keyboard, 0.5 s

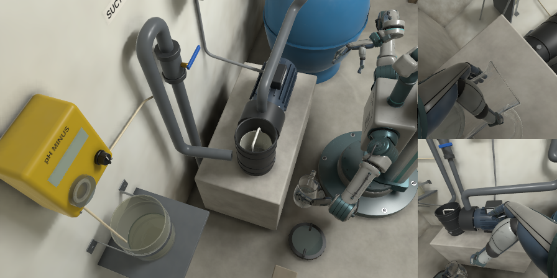R 452 1193 1048, -41 68 -60, -85 -5 52, 93, tips 15 -10 122, 21 103 119, 4 105 123, -13 105 119, -28 101 98. L 304 1745 724, -52 -7 85, 85 2 52, 93, tips 13 7 122, 20 -101 120, 3 -100 124, -14 -105 119, -29 -104 97. Camera 1975, -10 85 52, 99 12 0

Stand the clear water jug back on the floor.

L> a6 f55 w4 q1 x15
